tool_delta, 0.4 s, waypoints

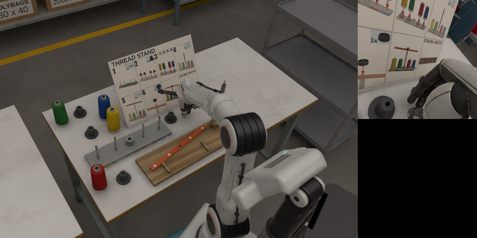R 120 1088 1026, -1 100 0, 26 0 97, 6, tips 21 51 177, 34 78 179, 9 79 179, -14 57 94, -30 56 85. Base. Camera 1890, 6 74 67, 100 -8 0

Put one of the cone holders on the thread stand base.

R534482452500500500559t500471500i499531499m499531499r500500500l500500500 B500500500
